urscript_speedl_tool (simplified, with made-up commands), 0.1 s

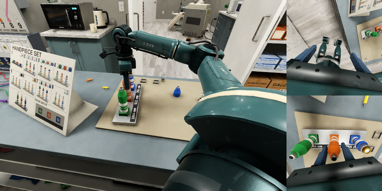R -78 331 516, -1 100 0, -17 0 99, 45. L -241 53 129, 0 100 0, 68 0 73, 110. Base. Head -47 38. Camera 455, 0 62 79, 100 0 0

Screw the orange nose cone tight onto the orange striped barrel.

right: speedl(in_tool([0.000, 0.000, 0.000, 0.01, 0.03, -2.01]), a=5)
right: rq_move(152)
left: speedl(in_tool([0.000, 0.000, 0.000, 0.00, 0.00, 0.00]), a=5)
left: rq_move(0)
set_base([0.000, 0.000, 0.00])
set_head([0.00, 0.00])
